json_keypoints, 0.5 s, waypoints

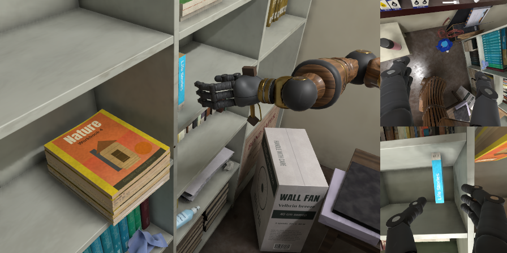R 548 -571 418, 67 -70 -26, 72 69 0, 71, tips 0 -45 145, 23 44 146, 0 44 146, -23 44 147. L 418 376 491, 39 -12 -91, 39 -87 29, 126, tips 0 76 145, 23 -74 147, 0 -74 147, -23 -74 147. Camera 765 150 861, -18 -77 -61, -98 20 3
{"right": {"points": [467.7, -487.1, 449.4, 515.0, -602.3, 418.3, 580.7, -539.2, 418.0], "thumb": [0.0, -45.1, 144.9], "index": [23.0, 43.6, 146.4], "middle": [0.0, 43.6, 146.3], "ring": [-23.0, 43.7, 146.8]}, "left": {"points": [370.6, 390.9, 600.4, 446.7, 312.4, 512.2, 389.1, 439.8, 470.0], "thumb": [0.0, 75.7, 144.9], "index": [23.0, -74.1, 146.5], "middle": [0.0, -74.1, 146.5], "ring": [-23.0, -74.1, 146.5]}}

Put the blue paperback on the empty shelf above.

{"done": true}
